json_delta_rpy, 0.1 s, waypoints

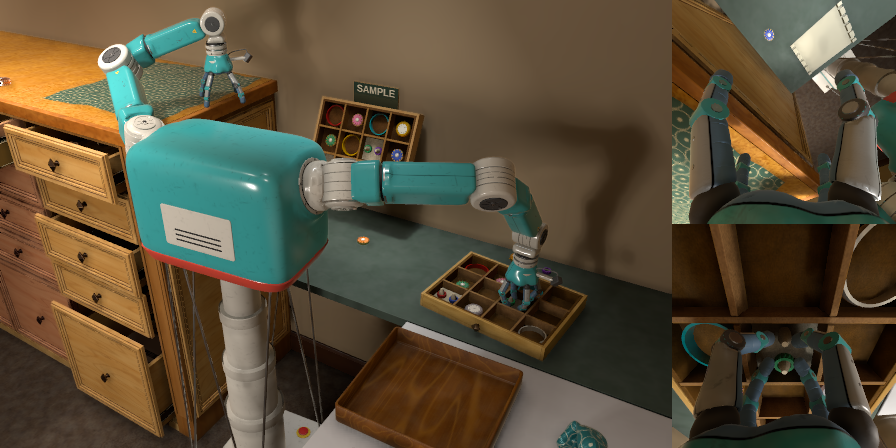R 343 -638 35, -1 1 -100, -52 85 1, 34, tips 0 -23 122, 19 0 121, 0 25 123, -25 0 123. L 386 289 461, 0 0 -100, 0 -100 0, 126, tips 0 73 123, 73 0 123, 0 -73 123, -73 0 123. Base. Camera -1008 -799 1021, 77 40 -50, 45 -89 -2

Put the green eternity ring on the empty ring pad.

{"right": {"position": {"x": -0.8, "y": 0.0, "z": -5.3}, "rotation": {"roll": -0.1, "pitch": -0.1, "yaw": -0.7}, "grip": 0.15, "thumb": {"thumb_x": 0.0, "thumb_y": -0.1, "thumb_z": -0.8}, "index": {"index_x": 0.5, "index_y": 0.0, "index_z": -0.5}, "middle": {"middle_x": 0.0, "middle_y": -4.9, "middle_z": -2.4}, "ring": {"ring_x": 6.1, "ring_y": 0.0, "ring_z": -1.9}}, "left": {"position": {"x": 0.7, "y": 0.1, "z": 0.1}}, "base": {"forward": 0.9, "left": 0.0, "turn_left": 0.0}}
